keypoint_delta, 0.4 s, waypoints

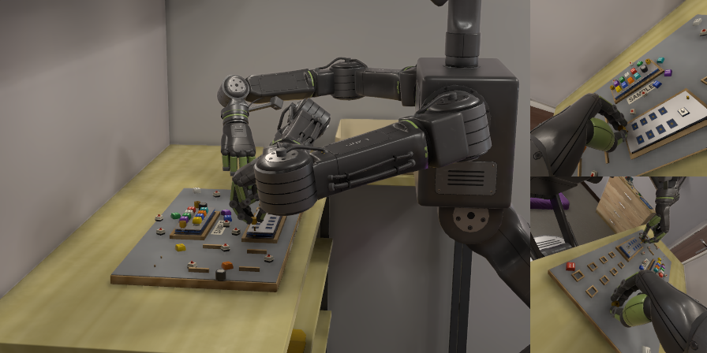R -46 535 1957, 0 100 1, 14 1 -99, 6, tips 16 37 124, 24 58 125, 6 57 126, -10 40 64, -22 39 58. L -23 514 1640, 0 100 0, 100 0 -8, 4, tips 16 -36 124, 24 -54 125, 6 -56 125, -10 -43 56, -22 -41 51. Base. Camera 581, 0 26 97, 100 0 0

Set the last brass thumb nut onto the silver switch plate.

R514478440494501489508501506t500505498i499497499m500496499r500500497l501501497 L500500500495500500504500499t500490496i498506498m500506497r500500500l500500500 B500500500
